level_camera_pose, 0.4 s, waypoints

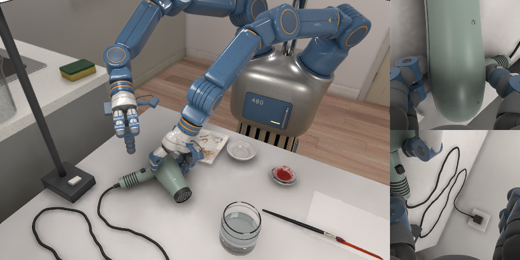R -150 429 507, 23 53 -82, 15 -85 -51, 115, tips 0 -72 116, 15 70 117, -15 70 117. L -57 536 523, -41 88 -23, -73 -47 -49, 61, tips 0 45 116, 15 -38 117, -16 -40 117. Camera 583, 1 62 79, 100 -2 0
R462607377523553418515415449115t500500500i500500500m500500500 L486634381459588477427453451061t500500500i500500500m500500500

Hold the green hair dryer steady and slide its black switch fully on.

R464611373523552418514415450115 L487634382457589482422454458046t500479495i500517495m500517496
